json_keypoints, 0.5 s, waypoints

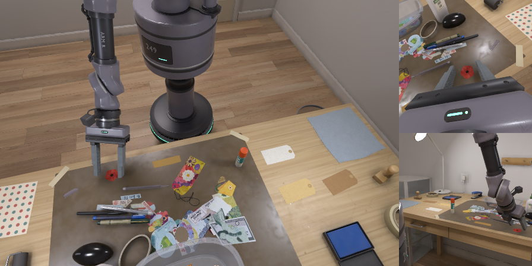R 657 172 29, 61 29 -74, 43 -90 0, 60. Camera 777 525 668, -50 -25 -83, -49 87 4
{"arm": {"points": [583.3, 137.0, 117.3, 639.7, 207.7, 28.9, 673.9, 135.6, 29.1]}}

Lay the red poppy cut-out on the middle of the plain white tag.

{"arm": {"points": [582.6, 138.1, 103.2, 639.7, 207.5, 14.9, 672.5, 138.0, 15.0]}}
